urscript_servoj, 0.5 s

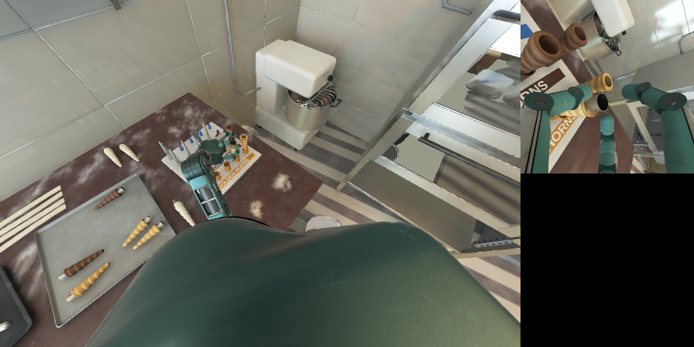R joints -1 12 119 -18 -80 99, 548 -150 930, 40 -84 -38, -70 -54 46, 42, tips 0 -29 153, 25 15 153, -25 14 153. Torso joints 594. Base. Camera 89 -32 1472, 44 -24 -86, -48 -88 0
servoj([-0.0166, 0.2171, 2.0788, -0.3159, -1.4003, 1.7220])
rq_move(183)
set_thumb([0.000, -0.029, 0.153])
set_index([0.025, 0.015, 0.153])
set_middle([-0.025, 0.014, 0.153])
set_torso([0.594])
set_base([0.000, 0.000, 0.0000])

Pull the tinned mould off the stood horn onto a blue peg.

servoj([-0.0001, 0.2195, 2.0587, -0.3049, -1.3765, 1.7169])
rq_move(217)
set_thumb([0.000, -0.017, 0.153])
set_index([0.015, 0.009, 0.153])
set_middle([-0.015, 0.008, 0.153])
set_base([0.000, 0.000, -0.0004])
